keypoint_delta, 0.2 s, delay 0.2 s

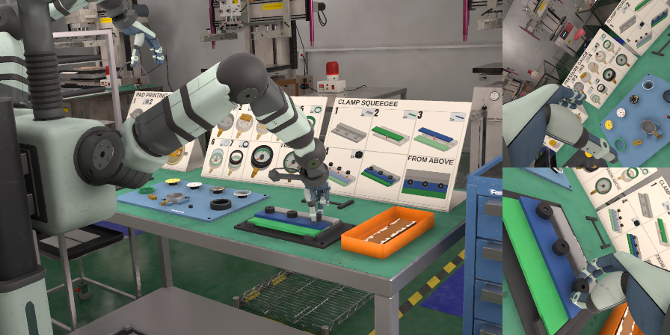R 126 450 1318, 0 100 -1, 29 1 96, 18, tips 12 23 104, 20 53 104, 5 55 105, -9 36 47. L -289 79 1607, 0 100 0, -64 0 -77, 81, tips 13 10 103, 18 -89 104, 3 -89 105, -11 -90 102. Base. Camera 1298, -1 24 97, 100 6 0

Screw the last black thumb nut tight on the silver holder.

R501501501489501527510501472t503517495i499493498m500492497r500500500 L500500501501501500501501500 B500500500
